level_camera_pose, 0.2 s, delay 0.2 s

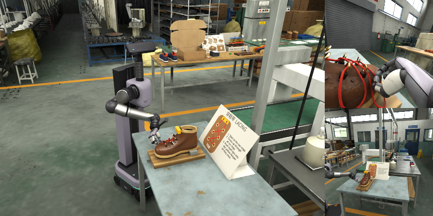R -27 873 1252, 44 69 -58, -60 -26 -76, 0, tips 15 33 91, 16 44 92, 6 37 57, -8 34 51. Base. Camera 968, 0 44 90, 100 1 0
R493718563544569442440474424000t500500500i500500500m500500500r500500500 B500500500

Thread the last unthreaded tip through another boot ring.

R492717564544571445442475422000t500508496i501493496m500501497r500501498
